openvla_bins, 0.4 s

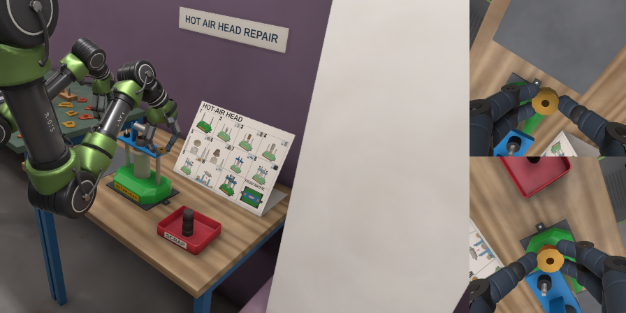R -216 -24 1051, -10 88 47, -84 18 -52, 18, tips 0 -18 144, 12 17 146, -12 18 146. L -448 -141 1221, -11 88 47, 16 -45 88, 19, tips 0 18 145, 12 -18 146, -12 -19 146. Base. Camera 706, 10 -88 -46

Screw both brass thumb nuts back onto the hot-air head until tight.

119 104 144 133 79 102 7 128 128 128 128 128 128 128 128 128 178 136 98 131 112 119 9 128 128 128 128 128 128 128 128 128 128 128 128
